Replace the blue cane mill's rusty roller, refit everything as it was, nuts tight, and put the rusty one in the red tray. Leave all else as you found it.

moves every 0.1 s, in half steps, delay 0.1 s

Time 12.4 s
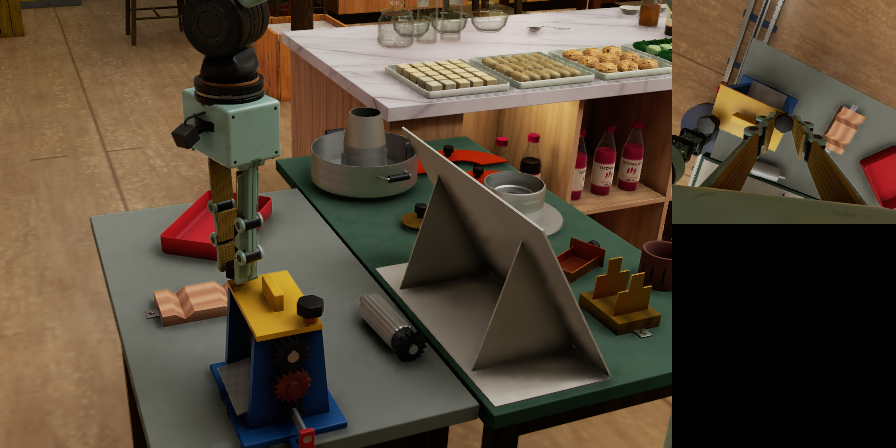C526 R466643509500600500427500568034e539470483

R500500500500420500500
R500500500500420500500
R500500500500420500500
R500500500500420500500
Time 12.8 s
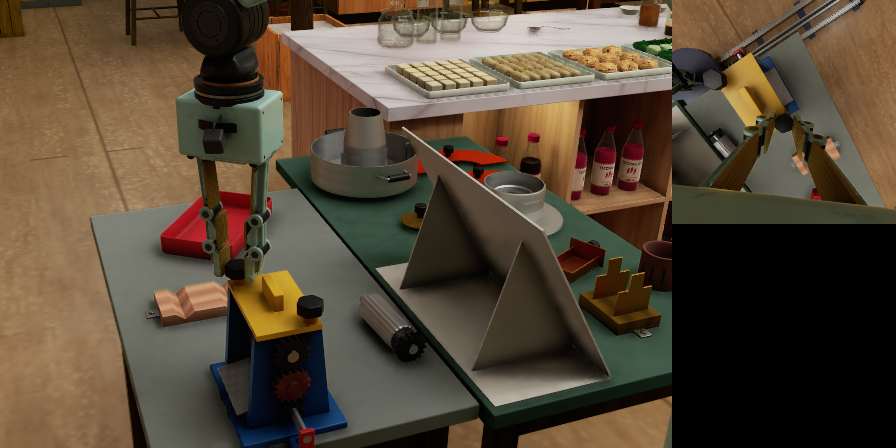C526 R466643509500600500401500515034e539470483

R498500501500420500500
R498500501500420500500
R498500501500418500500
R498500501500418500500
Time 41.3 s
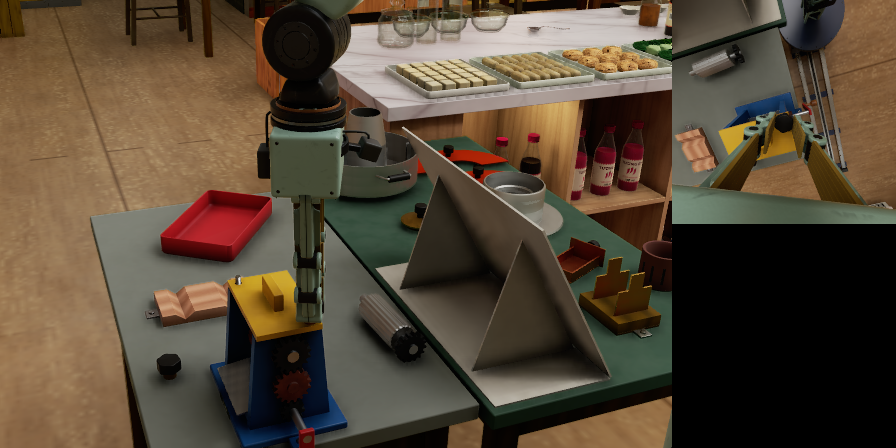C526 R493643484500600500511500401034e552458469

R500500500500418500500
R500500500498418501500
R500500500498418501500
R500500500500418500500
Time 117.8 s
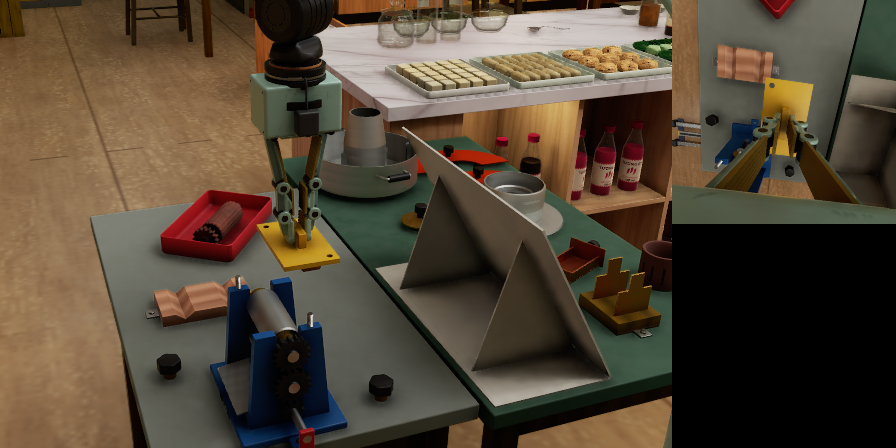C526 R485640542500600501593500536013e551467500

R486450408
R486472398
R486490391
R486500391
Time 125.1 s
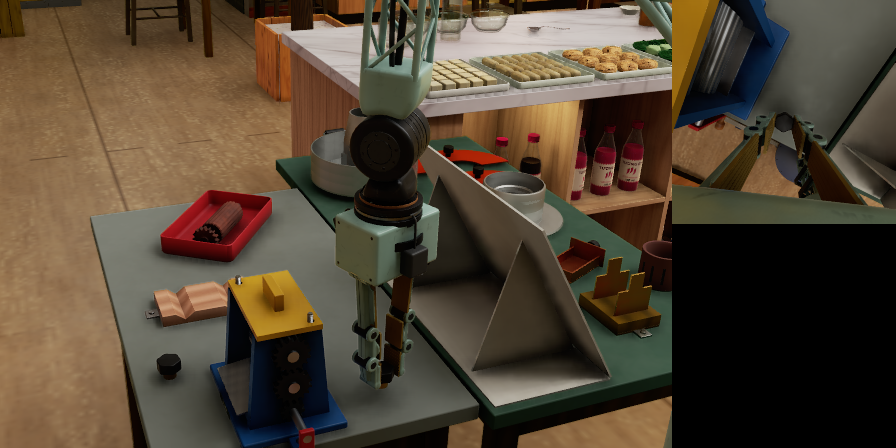C526 R517671497500600500574500567034e538473489

R487392492
R480392490
R469396485
R459402478
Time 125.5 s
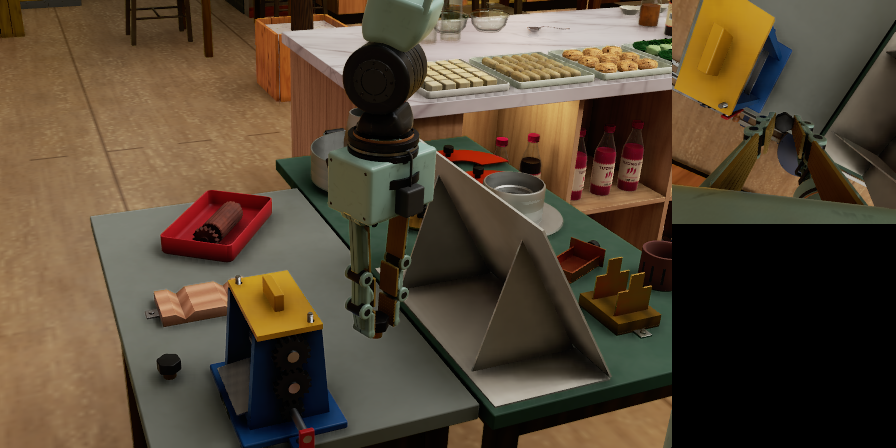C526 R513651495500600501574500567034e556458478

R440416470
R428432464
R423458460
R427480462
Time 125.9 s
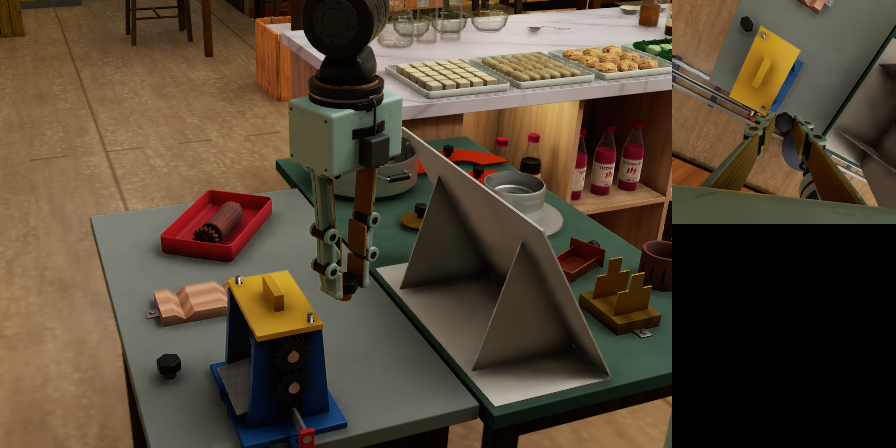C526 R498635487501600501574498567034e562453469

R449506475
R473520487
R489518496
hold
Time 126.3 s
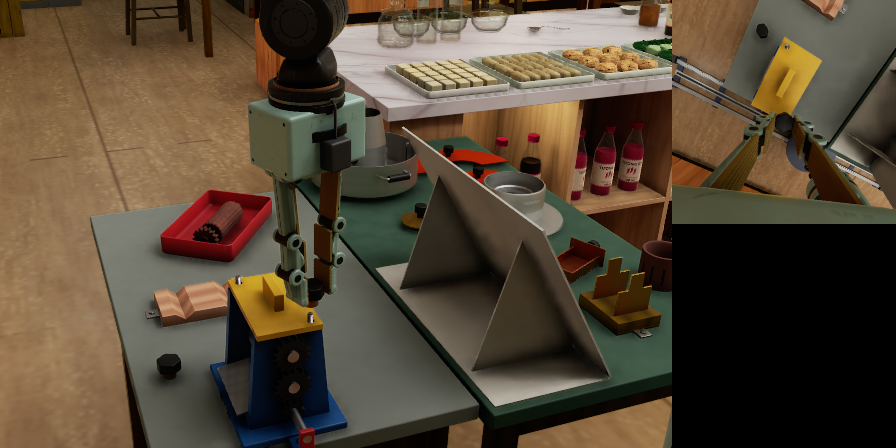C526 R493638484501600500574499567034e556456468

hold
hold
R500506500
R500512500
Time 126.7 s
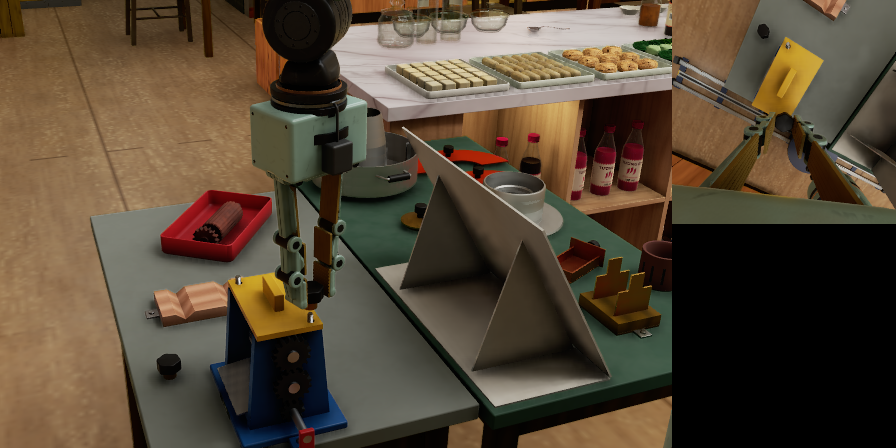C526 R493639484500600500574500567034e556456468

R500516500
R502516499
hold
R500502500
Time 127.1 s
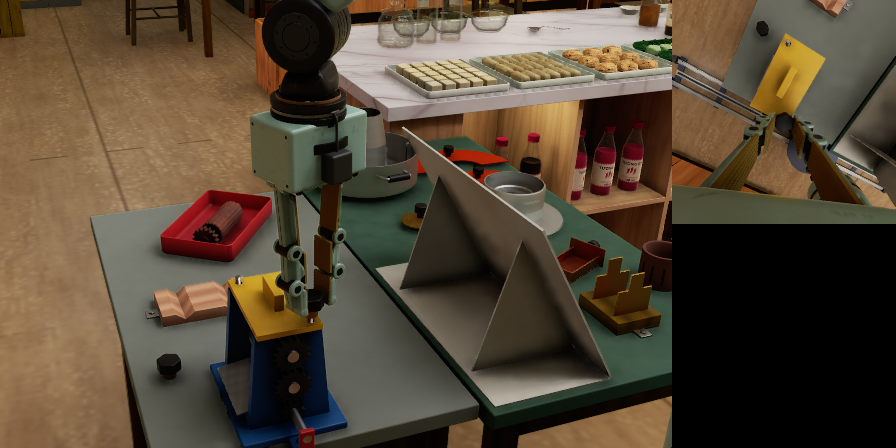C526 R493641484500600500574500567034e554457469

hold
hold
R500506500
R498512501500506500500
R498510501500534500500
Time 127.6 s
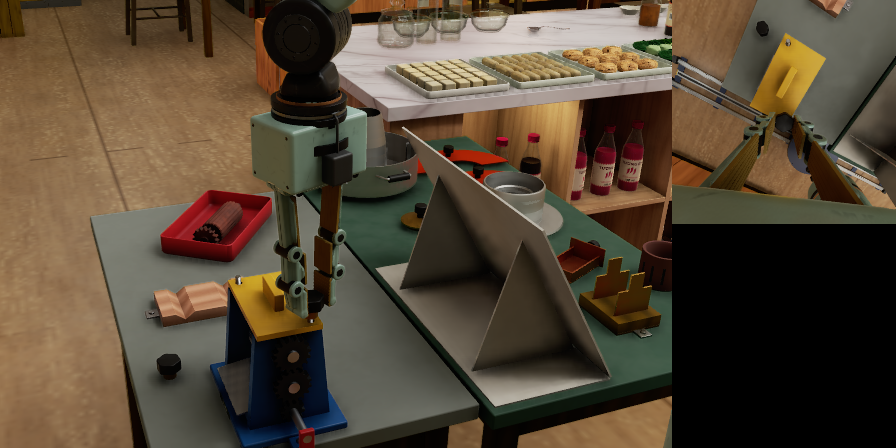C526 R493642484500600500574500567034e553458469

R500502500500566500500
R500502500500582500500
R500502500500584500500
R500502500500584500500
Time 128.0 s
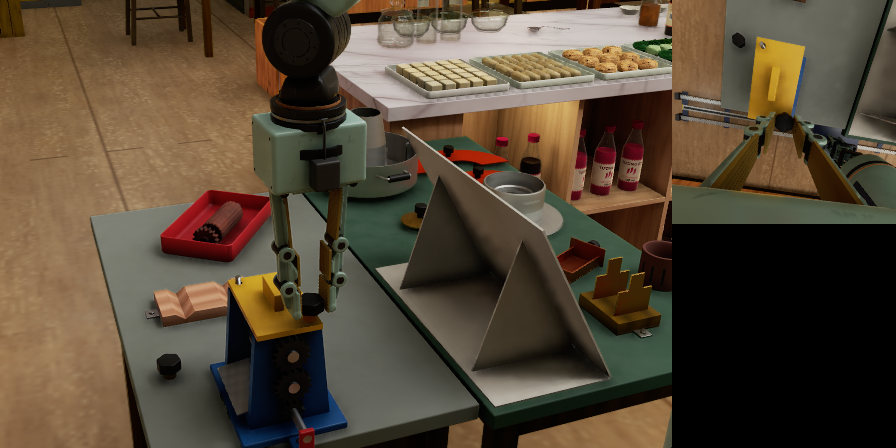C526 R493642484500600500597500525034e553458469

R500502500500584500500
R500502500500584500500
R498502501500584500500
R498502501502584499500
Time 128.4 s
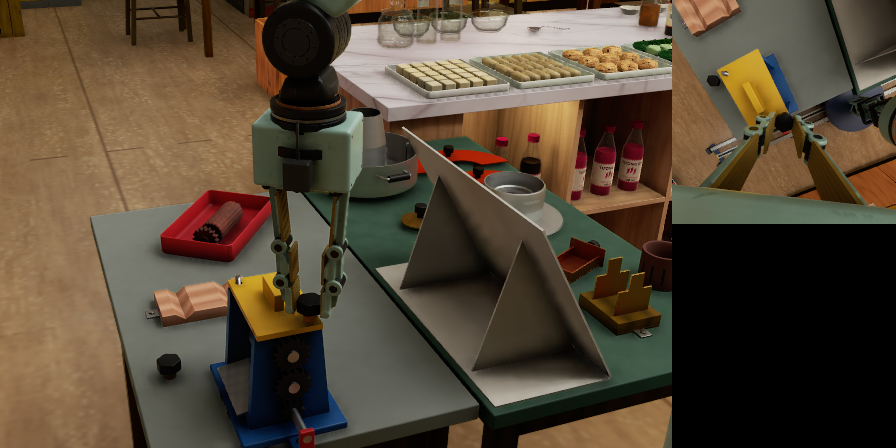C526 R492643484500600500590500456034e553458469

R498502501500584500500
R498502501500584500500
R498502501502582499500
R498502501500582500500
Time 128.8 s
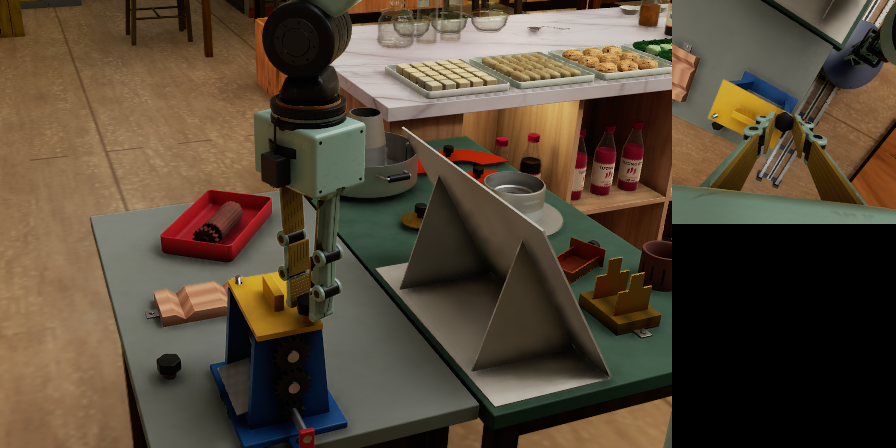C526 R492643484500600500554500416034e553458469

R498502501500584500500
R498502501502584499500
R498502501500584500500
R498502501500584500500
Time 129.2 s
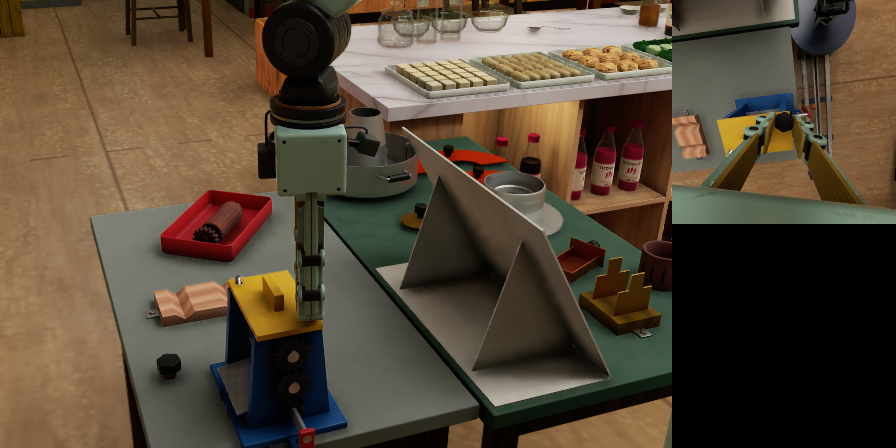C526 R492643484500600500495500400034e553458469

R498502501502584499500
R498502501500584500500
R498502501500584500500
R498502501500582500500
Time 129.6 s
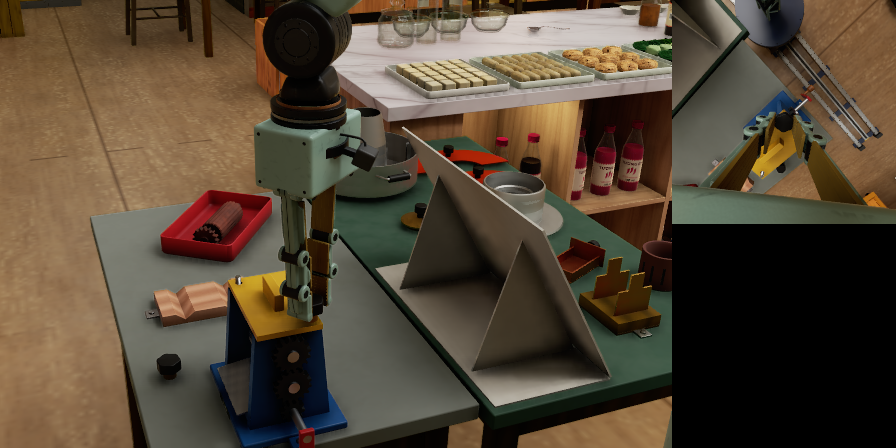C526 R492643485500600500437500422034e553458469

R500502500500582500500
R500502500500584500500
R500502500500584500500
R500502500500584500500
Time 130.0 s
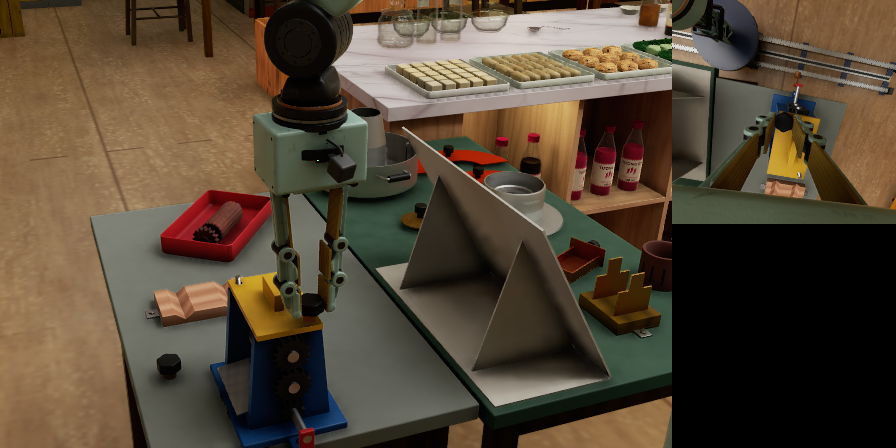C526 R492643485499600500404500473034e553458469

R500502500500584500500
R500502500499582498500
R500502500499582498500
R500502500500584500500
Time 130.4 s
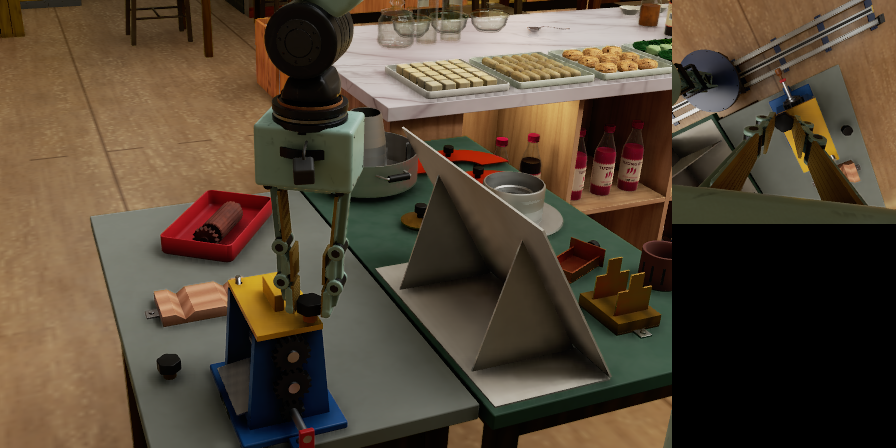C526 R493643485500600500406500535034e553458469

R500502500500584500500
R500502500499582498500
R500502500499580498500
R500502500500580500500
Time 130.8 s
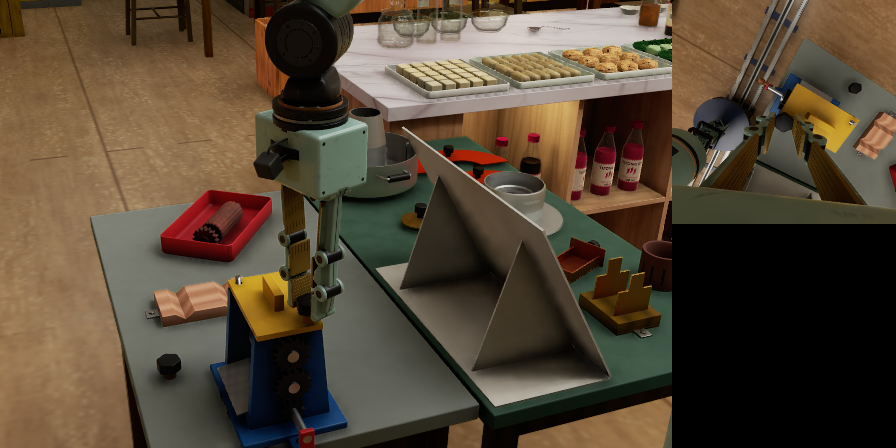C526 R493643485500600500450500587034e553458469

R500502500500580500500
R500504500499578498510
R500504500500554500508
R500502500500522500500
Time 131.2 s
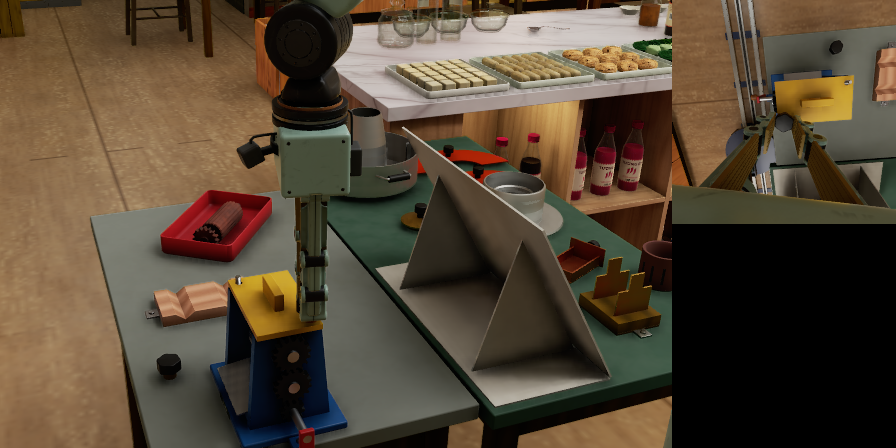C526 R493643484500600500498500600037e553458469

R500500500
R500500500500496500500
R500500500500470500500
R500500500500438500500
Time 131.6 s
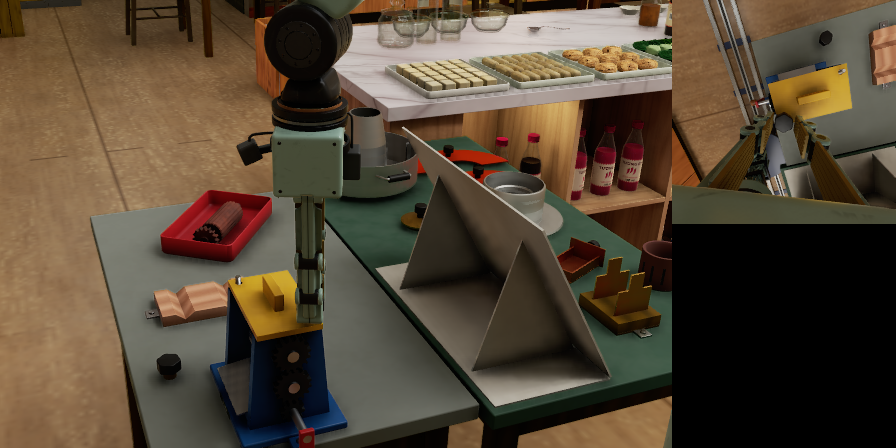C526 R493643484500600501499499600042e553458469

R500500500500422500500
R500500500499418498500
R500500500499416498500
R498500501498416501500
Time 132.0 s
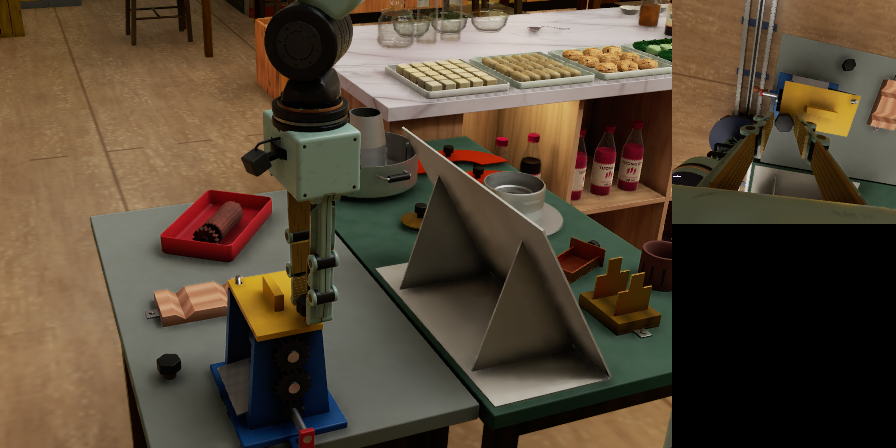C526 R493643485500600500438500579042e553458469

R500500500498418501500
R500500500500418500500
R500500500500418500500
R500500500500418500500
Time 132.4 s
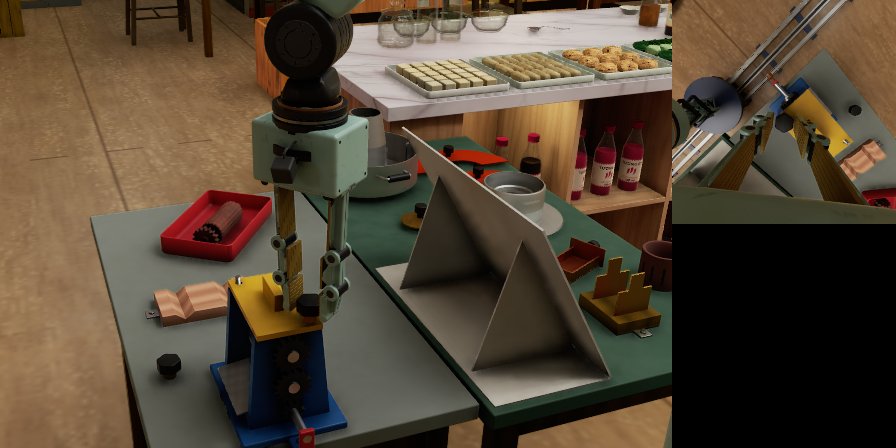C526 R493643484500600500406500535042e553458469

R500500500500418500500
R499500498500418500500
R500500500500418500500
R500500500500418500500
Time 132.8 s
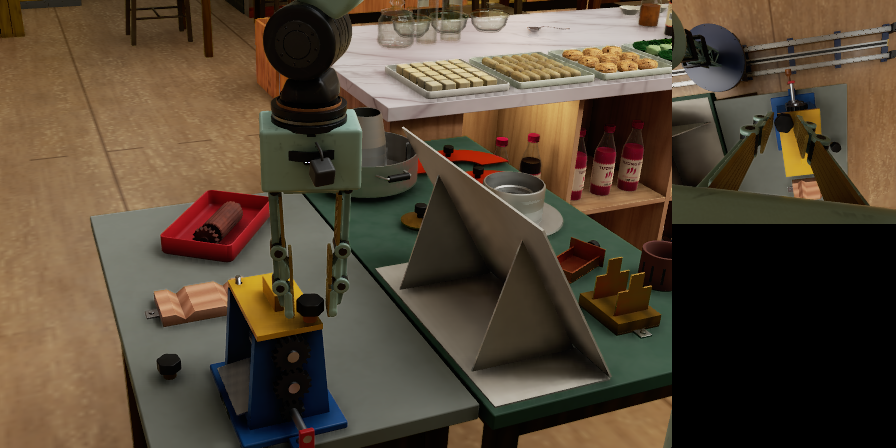C526 R493643484500600500403500475042e553458469

R500500500500416500500
R500500500500416500500
R500500500500418500500
R500500500500418500500
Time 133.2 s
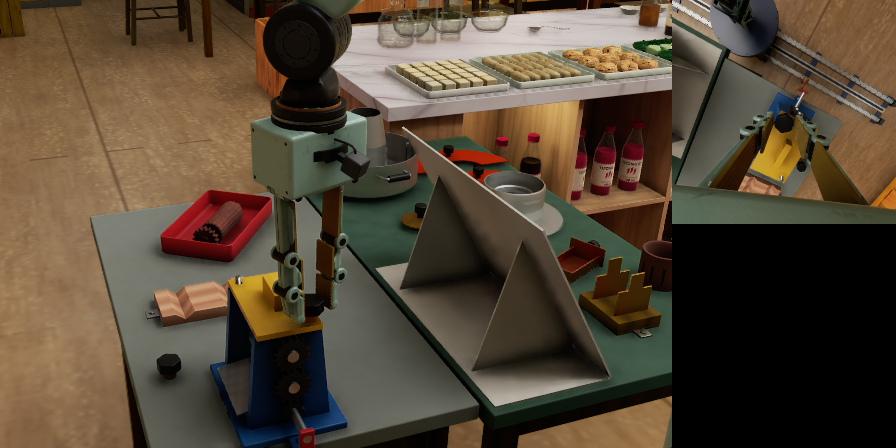C526 R493643484500600500436500423042e553458469

R500500500500418500500
R500500500500418500500
R500500500500418500500
R500500500500418500500
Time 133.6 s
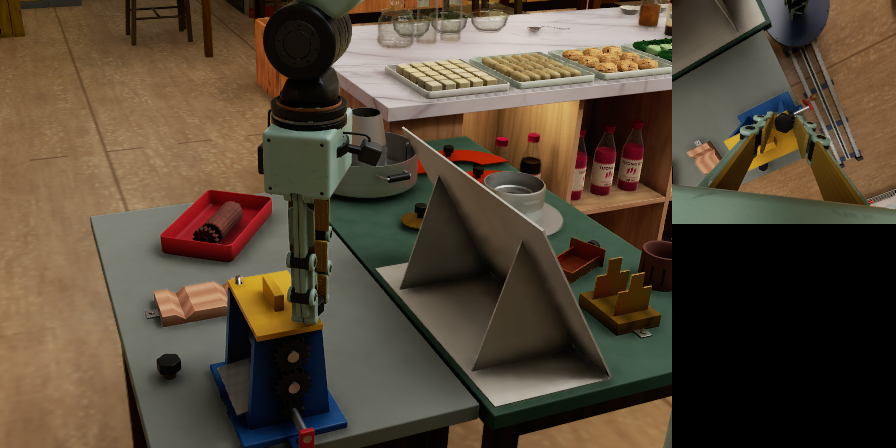C526 R493643484500600500492500400042e553458469

R500500500500418500500
R500500500500418500500
R500500500500418500500
R500500500500416500500
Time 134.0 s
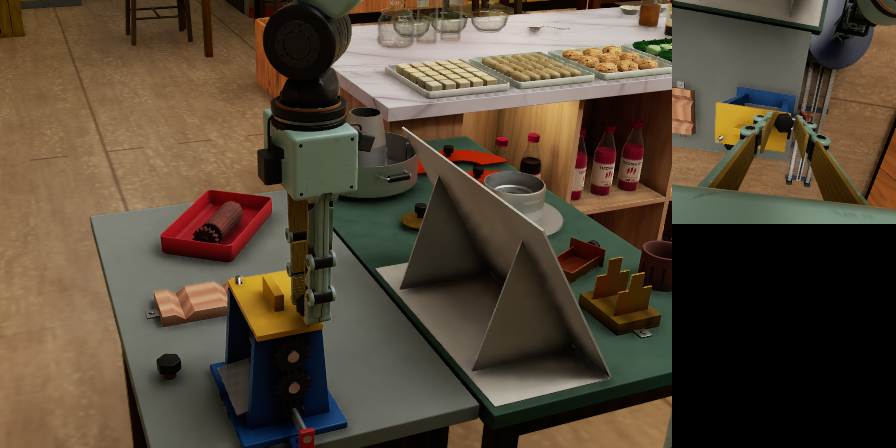C526 R493643484500600500558500418042e553458469

R500500500500416500500
R500500500500418500500
R500500500500418500500
R500500500500418500500
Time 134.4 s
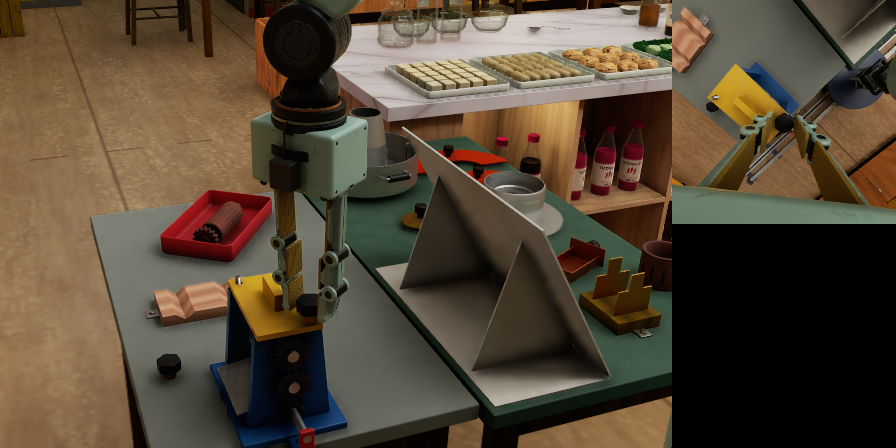C526 R493643484500600500595500468042e553458469

R500500500500418500500
R500500500500418500500
R500500500500416500500
R500500500500422500500
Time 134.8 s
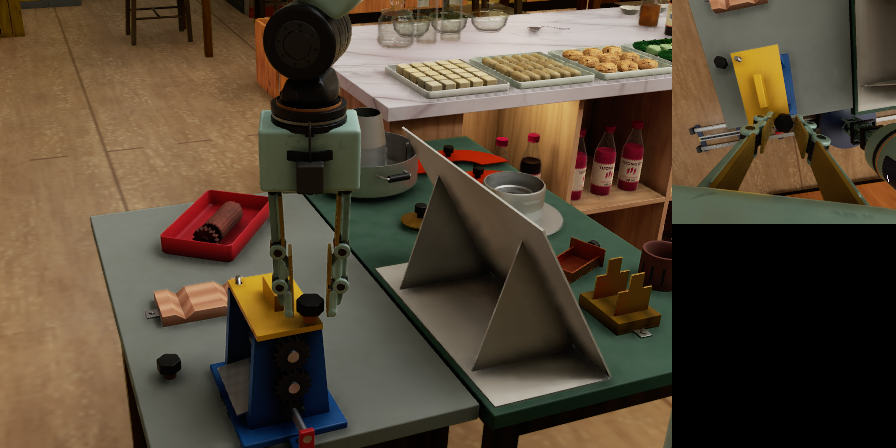C526 R493643484500600500596500529042e553458469

R500500500500452500500
hold
hold
R500500500500500500479
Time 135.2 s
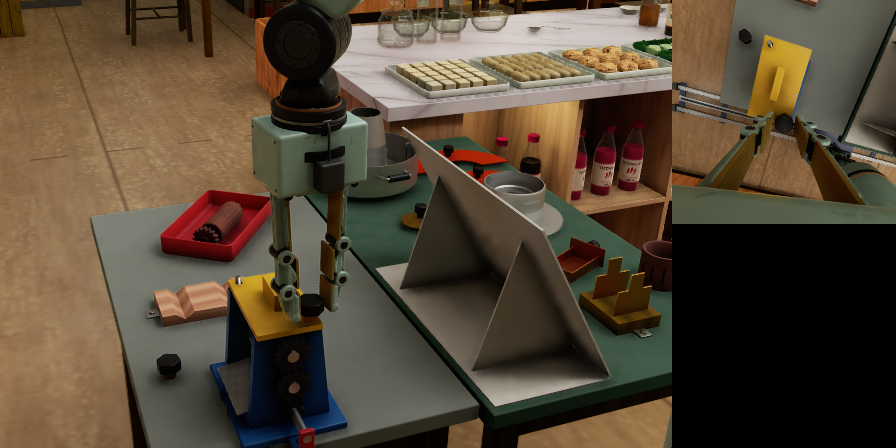C526 R493643484500600500587500549042e553458469

hold
hold
hold
hold
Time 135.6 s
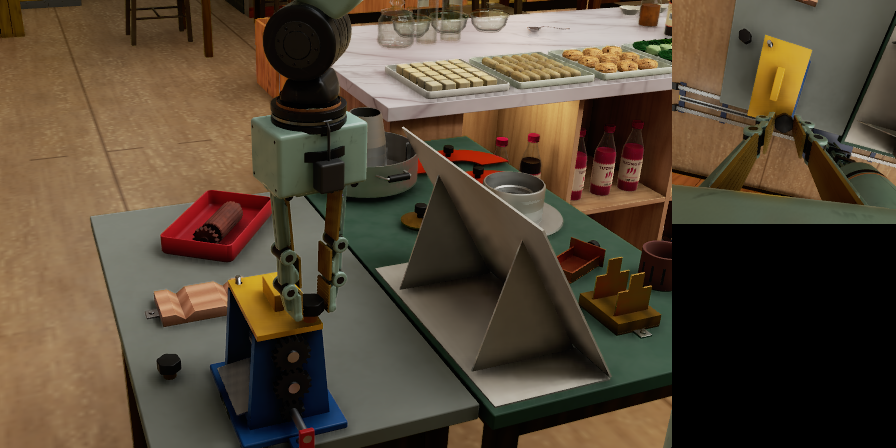C526 R493643484500600500587500549034e553458469

hold
hold
hold
R500500500500536500500
R500500500500570500500
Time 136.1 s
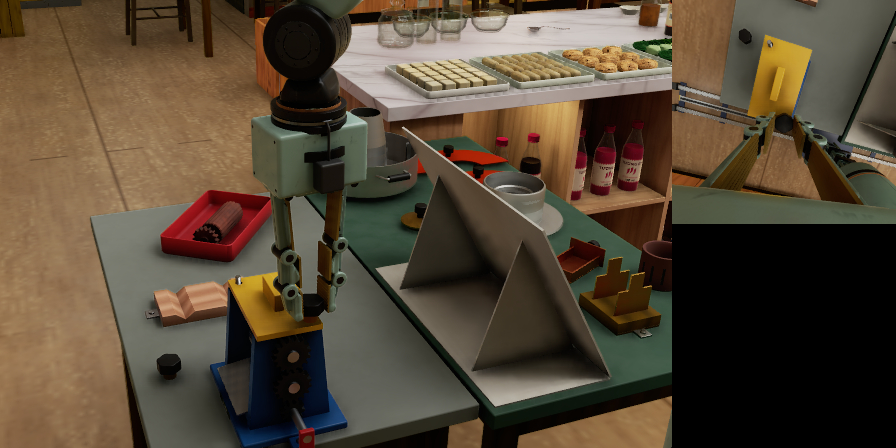C526 R492643484500600500592500540034e553458469

R500500500500582500500
R500500500500582500500
R500500500500582500500
R500500500500584500500
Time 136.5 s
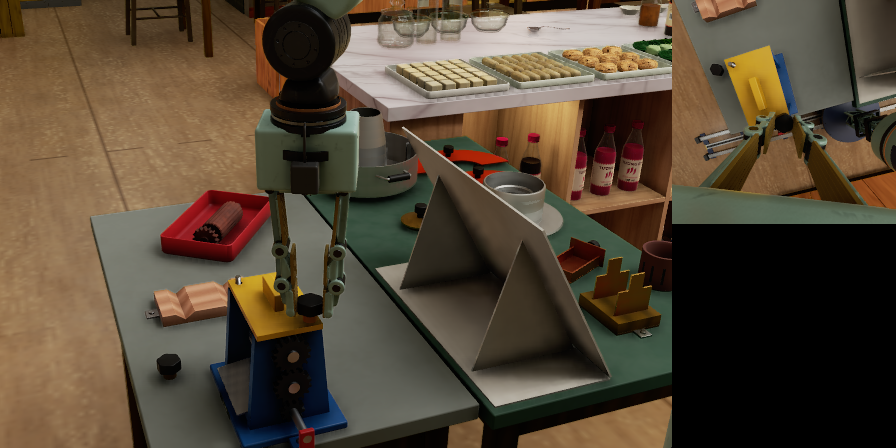C526 R492643484500600500598500480034e553458469

R500500500500584500500
R500500500500582500500
R500500500500582500500
R500500500500582500500
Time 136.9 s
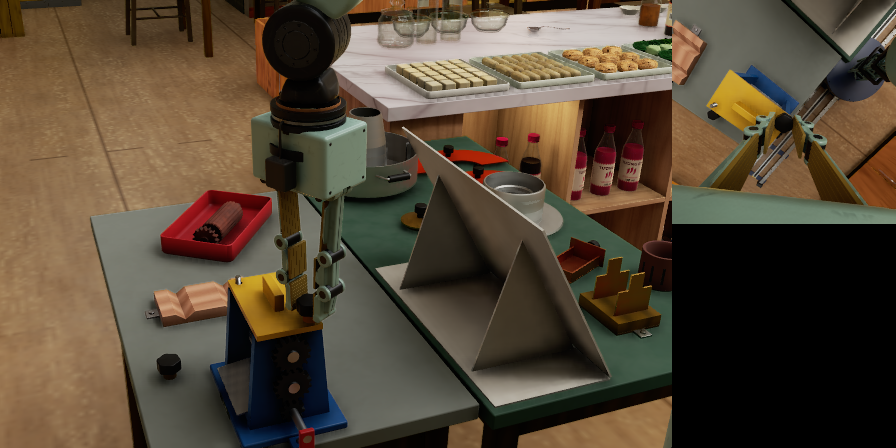C526 R493643484500600500568500427034e553458469

R500500500500584500500
R500500500500584500500
R500500500500582500500
R500500500500582500500
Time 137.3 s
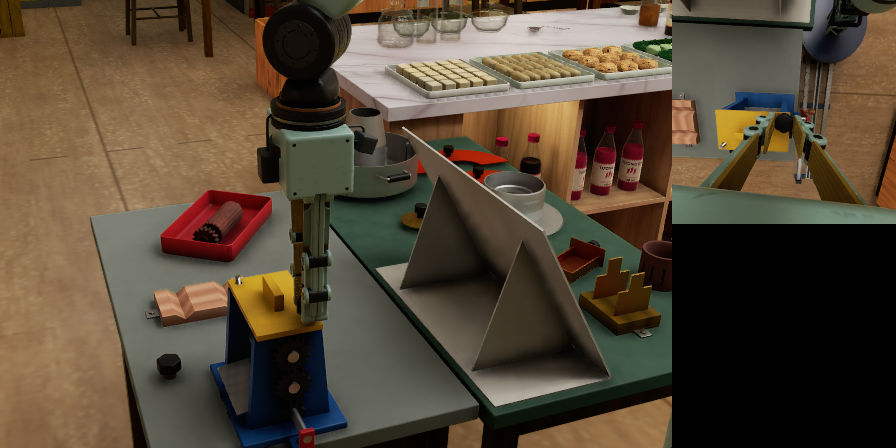C526 R493643484500600500505500400034e553458469

R500500500500582500500
R500500500500584500500
R500500500500584500500
R500500500500582500500
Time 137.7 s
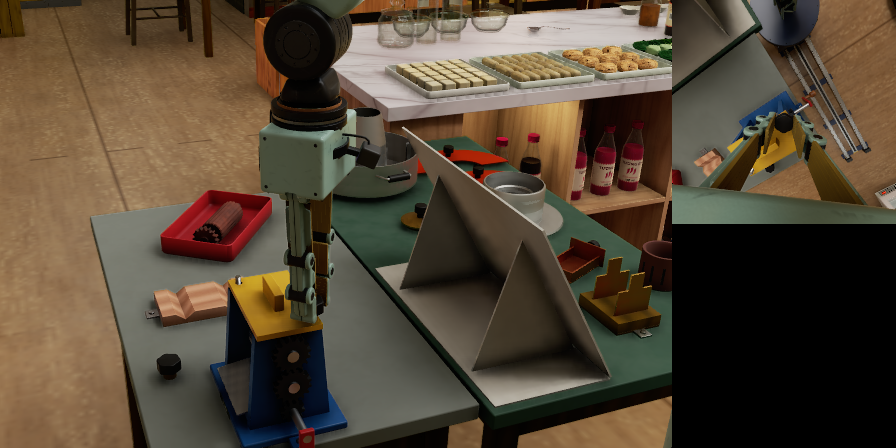C526 R493643484500600500446500416034e553458469

R500500500500582500500
R500500500500582500500
R500500500500584500500
R500500500500584500500
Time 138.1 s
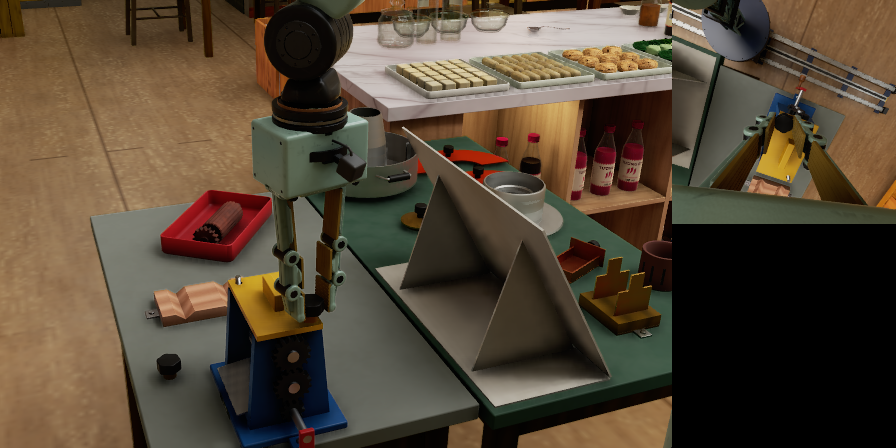C526 R493643484500600500410500456034e553458469

R500500500500582500500
R500500500500582500500
R500500500500582500500
R500500500500582500500
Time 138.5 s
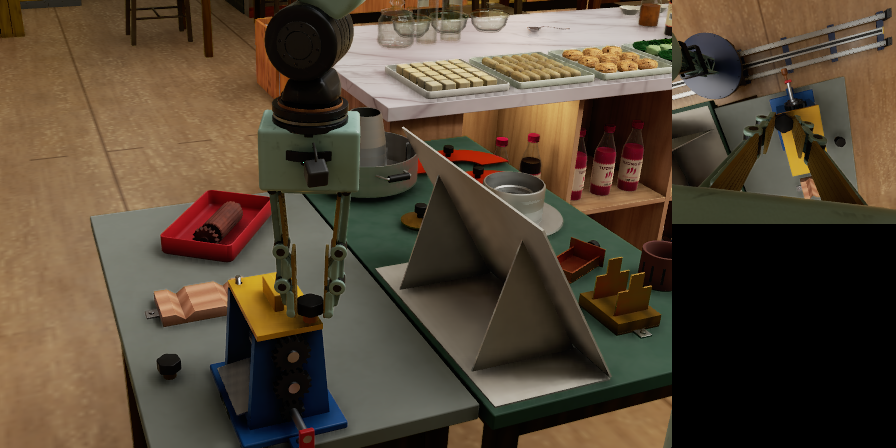C526 R493643484499600500403499524034e553458469

R500500500499584498500
R500500500499584498500
R500500500500582500500
R500500500499582498500
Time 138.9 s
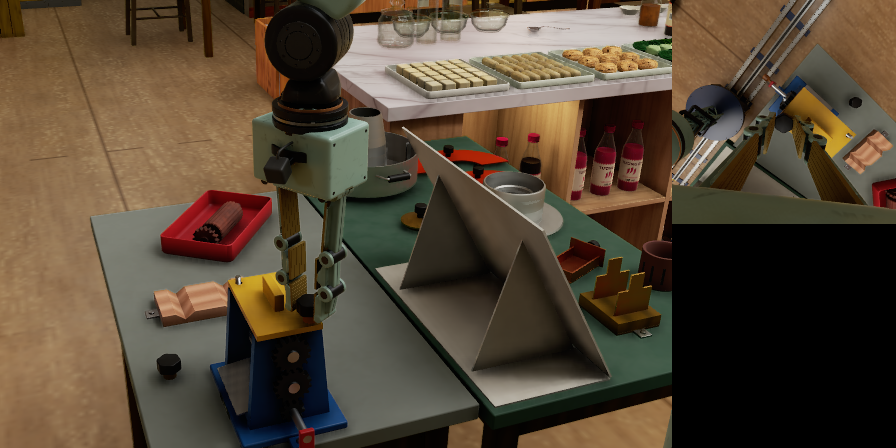C526 R493643484500600500435499576034e553458469

R500500500499584498500
R500500500500584500500
R500500500499582498500
R500500500499572498510
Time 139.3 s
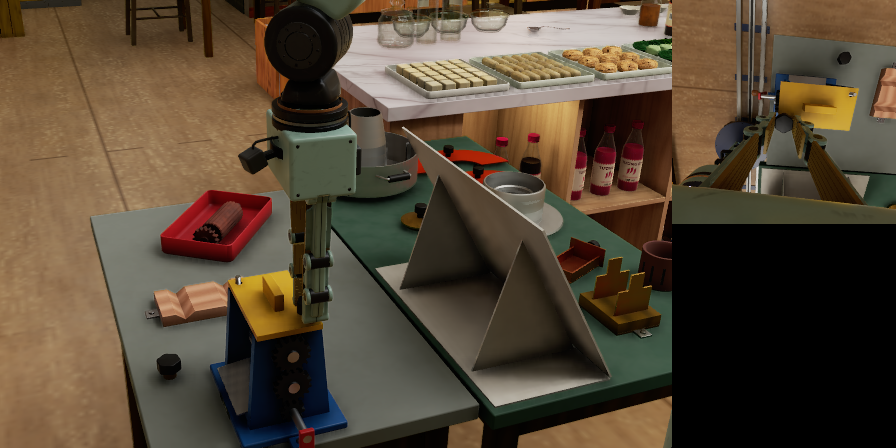C526 R493643484500600500490500600034e553458469

R500500500500542500507
hold
hold
R498500501499488498500
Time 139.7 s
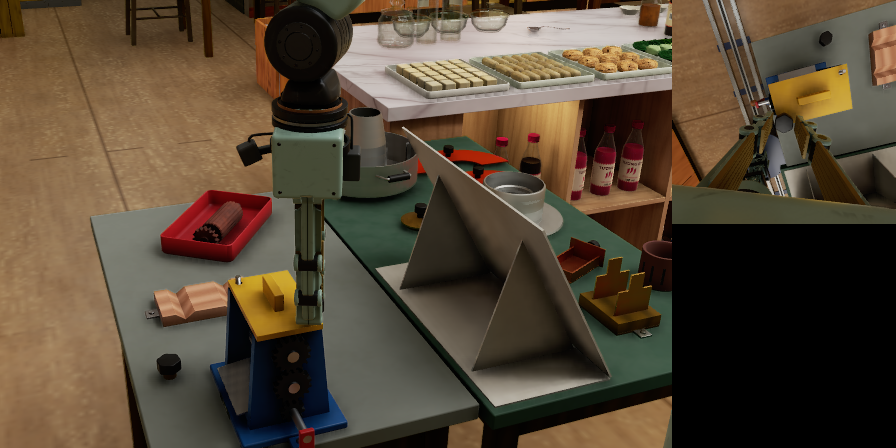C526 R493643484500600501502499600041e553458469

R500500500499458498500
R500500500500430500500
R500500500500418500500
R500500500500418500500
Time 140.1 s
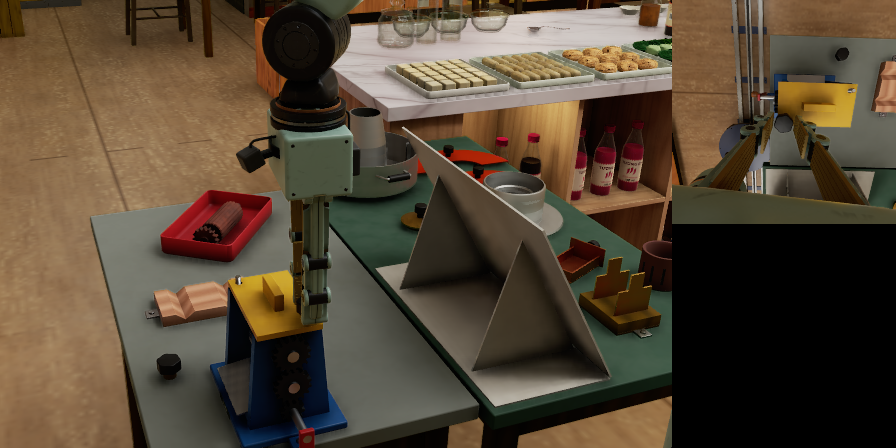C526 R492643484500600500460500591041e552458469

R500502500500418500500
R502500499500418500500
R500500500500416500500
R500500500500416500500
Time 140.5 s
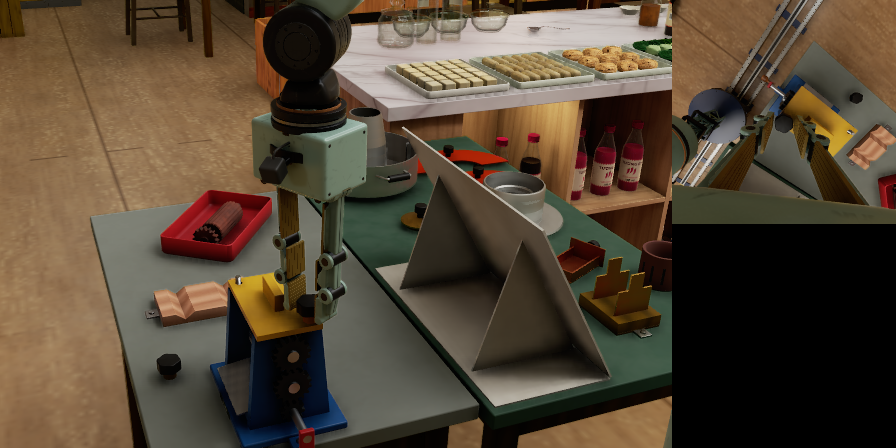C526 R492643484500600500414500551041e552458469

R500500500500418500500
R500500500500418500500
R500500500500418500500
R500500500499418498500
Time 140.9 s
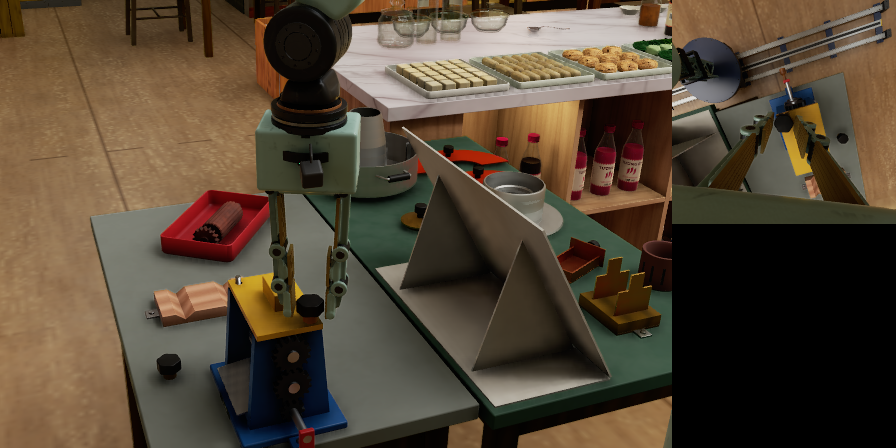C526 R492643484500600500400500492041e553458469

R500500500499418498500
R500500500500418500500
R500500500500416500500
R500500500500418500500
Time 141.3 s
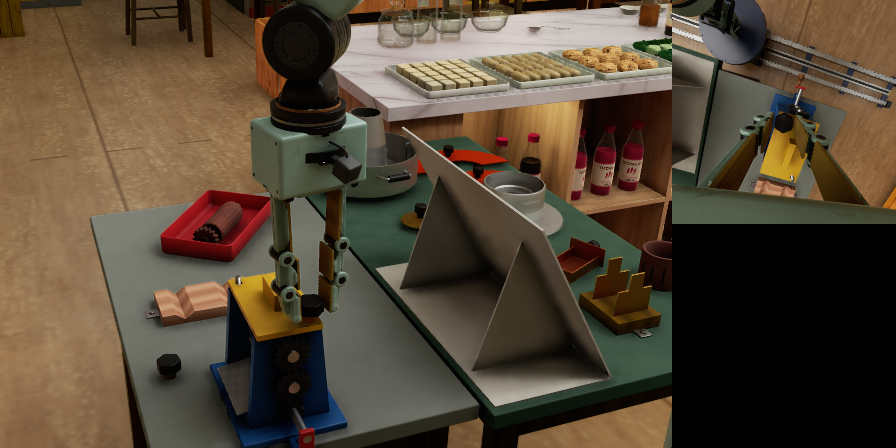C526 R493643484500600500424500435041e552458469

R498500501500418500500
R500500500500416500500
R500500500500418500500
R500500500500418500500
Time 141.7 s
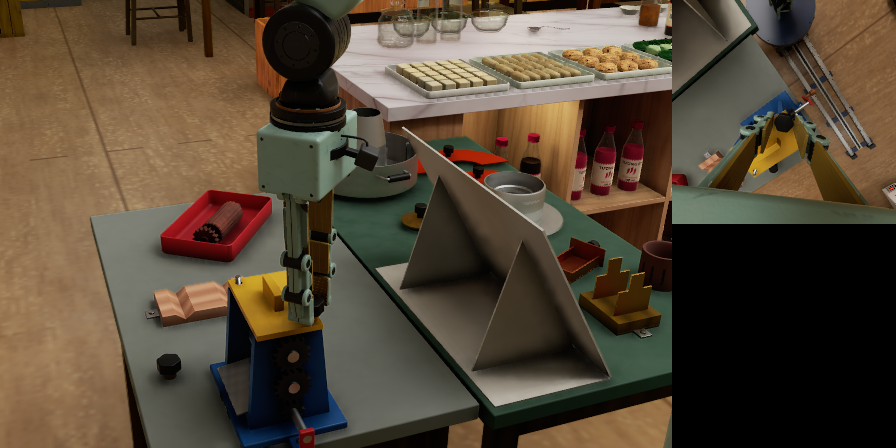C526 R492643484500600500476500403041e552458469

R500500500500418500500
R500500500500418500500
R500500500500418500500
R500500500500416500500
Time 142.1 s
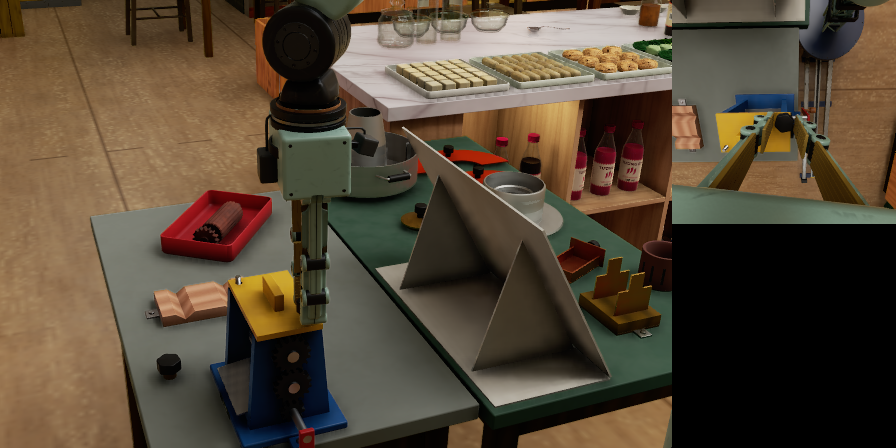C526 R492643484500600500544500410041e552458469

R500500500500418500500
R500500500500418500500
R500500500500418500500
R500500500500418500500
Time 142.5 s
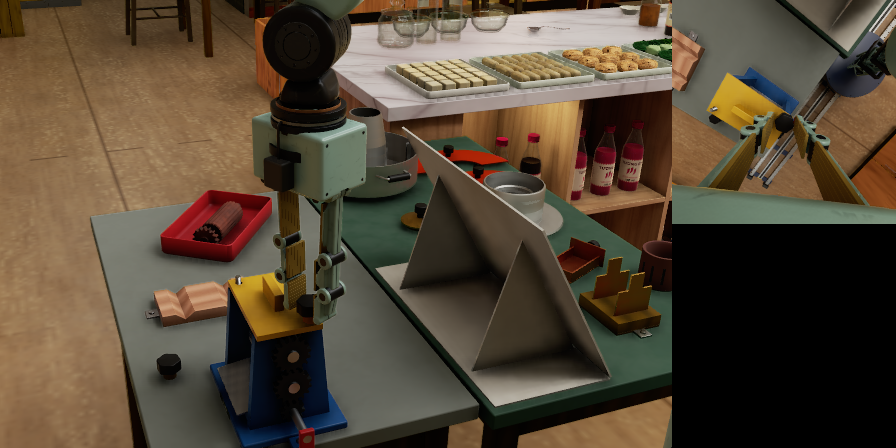C526 R492643484500600500584500445041e552458469

R500500500500416500500
R500500500500416500500
R500500500500418500500
R500500500500418500500
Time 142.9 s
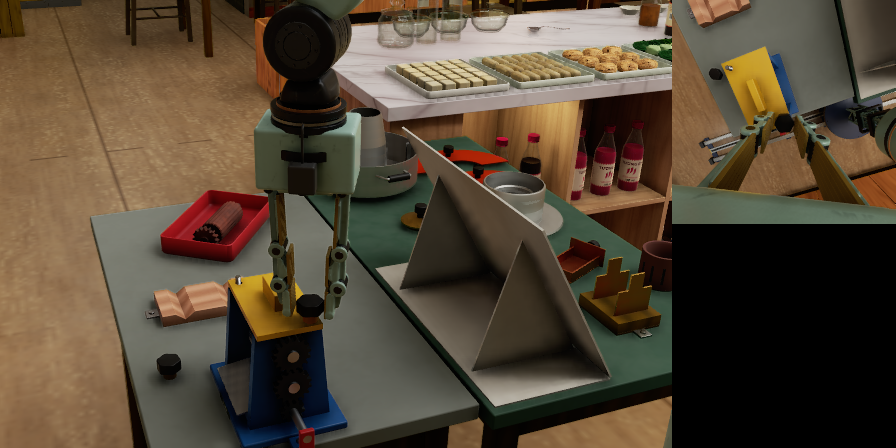C526 R492643484500600500599500512041e552458469

R500500500500418500500
R500500500500434500500
R500500500500466500500
hold
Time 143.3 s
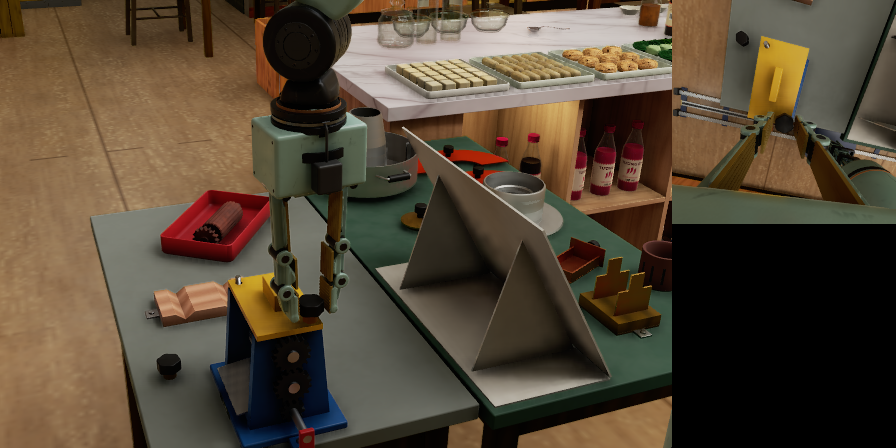C526 R492643484500600500588500548041e552458469

R500500500500500500500
R500500500500500500480
hold
hold
hold
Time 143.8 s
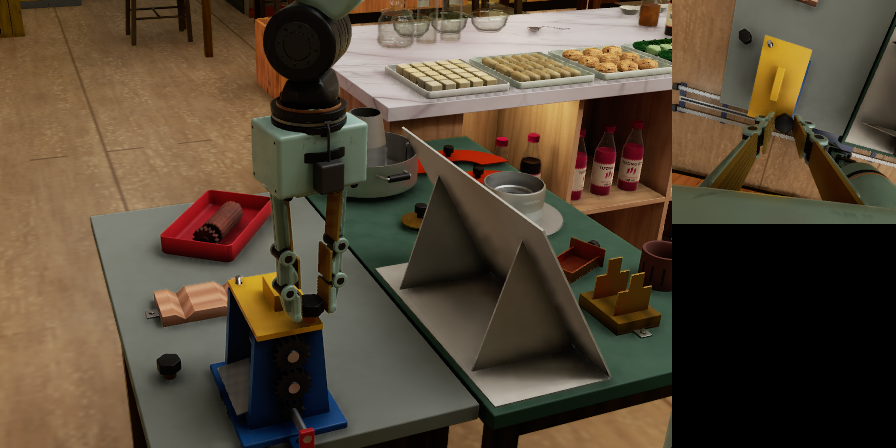C526 R492643484500600500587500549035e552458469

hold
hold
hold
hold
R500500500500534500500
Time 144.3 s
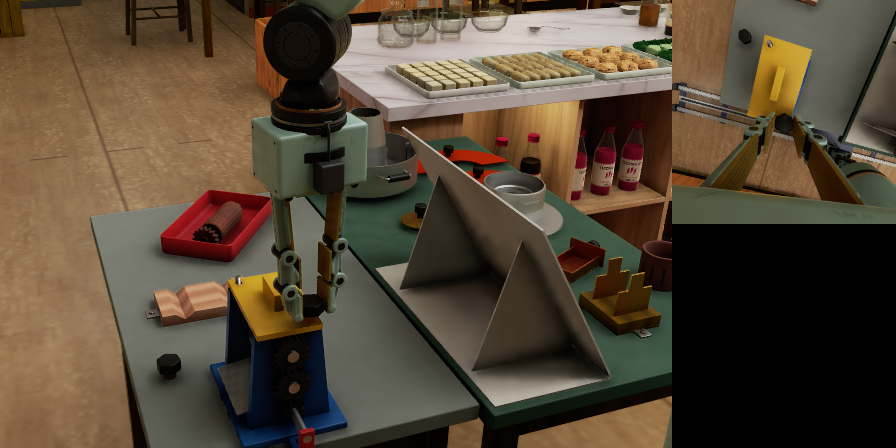C526 R492643484500600500587500549034e552458469

R500500500500570500500
R500500500500584500500
R500500500500582500500
R500500500500582500500
